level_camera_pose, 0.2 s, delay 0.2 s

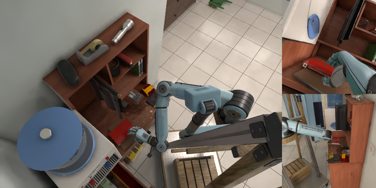R -91 1297 338, -70 69 18, -54 -68 50, 47, tips 15 16 124, 21 77 125, 4 77 125, -13 78 121, -27 80 109. Camera 1357, -2 89 46, 100 2 0
R477824335430569518446432550047t500500500i500500500m500500500r500500500l500500500

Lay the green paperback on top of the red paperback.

R479822337432571521442431544044t500503500i500498500m500497500r501496500l500497500
